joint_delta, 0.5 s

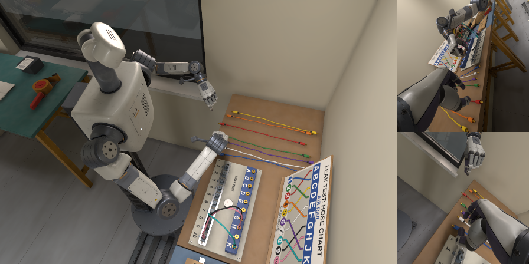R joints 31 10 -50 101 55 -81 -27, 401 82 104, -9 0 -100, 2 100 0, 13, tips 17 27 106, 17 67 107, 6 44 74, -10 41 66, -21 40 60. L joints -37 37 29 121 96 -63 -80, 338 325 119, 35 -19 -92, -38 87 -32, 10, tips 15 -29 124, 15 -65 125, 6 -44 74, -10 -41 66, -21 -39 60. Torso joints 848. Base. Camera 539 -603 1203, -18 56 -81, 98 19 -8

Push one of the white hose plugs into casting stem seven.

R569378517187558564452501t499500501i500500501m500500500r500500500l500500500 L500499499499500500498499t500500500i500500499m500500500l500500500
